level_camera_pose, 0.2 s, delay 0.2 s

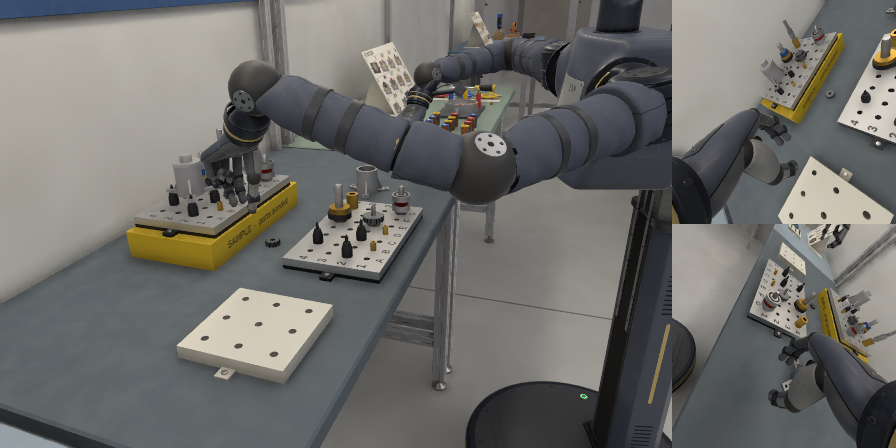R 175 413 1346, -1 100 0, -61 0 -79, 48, tips 15 15 124, 24 78 125, 6 79 125, -10 40 66, -21 39 59. L -164 312 825, 0 100 0, 61 0 -80, 31, tips 15 -23 124, 24 -69 125, 6 -70 125, -10 -40 66, -22 -39 59. Base. Camera 504, -2 40 92, 100 4 0
R544603586499600500439500421048t500500500i500500500m500500500r500500500l500500500 L459578456500600500561500420031t500500500i500500500m500500500r500500500l500500500 B500500500

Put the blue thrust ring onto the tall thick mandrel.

R560609606500600500439500421049i500499500l501500500 Lr500500499
